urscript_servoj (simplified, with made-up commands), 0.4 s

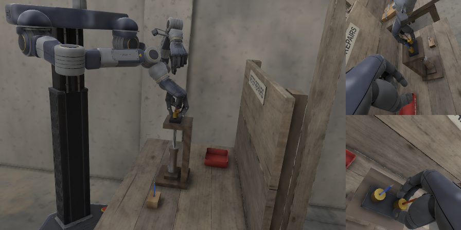R joints -4 85 -88 75 56 -66 53, 509 161 309, 0 0 -100, 85 53 0, 21, tips 17 29 124, 23 64 125, 6 65 125, -9 40 60, -21 40 55. L joints 95 67 -44 122 100 -103 -8, 312 327 434, 0 0 -100, -86 51 0, 5, tips 15 -32 124, 16 -60 125, 6 -44 74, -10 -40 66, -21 -39 60. Torso joints 661. Base. Camera 1285 -613 642, -68 67 -30, 68 73 6
right: servoj([-0.0678, 1.4837, -1.5436, 1.3083, 0.9772, -1.1543, 0.9268])
right: rq_move(200)
right: set_thumb([0.017, 0.029, 0.124])
right: set_index([0.023, 0.064, 0.125])
right: set_middle([0.006, 0.065, 0.125])
right: set_ring([-0.009, 0.040, 0.060])
right: set_little([-0.021, 0.040, 0.055])
left: servoj([1.6555, 1.1756, -0.7693, 2.1364, 1.7446, -1.8058, -0.1324])
left: rq_move(242)
left: set_thumb([0.015, -0.032, 0.124])
left: set_index([0.016, -0.060, 0.125])
left: set_middle([0.006, -0.044, 0.074])
left: set_ring([-0.010, -0.040, 0.066])
left: set_little([-0.021, -0.039, 0.060])
set_torso([0.661])
set_base([0.000, 0.000, 0.0000])

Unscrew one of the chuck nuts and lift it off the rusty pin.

right: servoj([-0.3817, 1.5040, -1.5460, 1.0161, 0.8626, -1.6478, 1.6987])
right: rq_move(196)
right: set_thumb([0.015, 0.029, 0.124])
right: set_index([0.023, 0.065, 0.126])
right: set_ring([-0.010, 0.040, 0.066])
right: set_little([-0.021, 0.039, 0.060])
left: servoj([1.6542, 1.1781, -0.7679, 2.1362, 1.7460, -1.8058, -0.1304])
left: rq_move(240)
left: set_index([0.015, -0.061, 0.125])
set_base([0.000, 0.000, -0.0002])
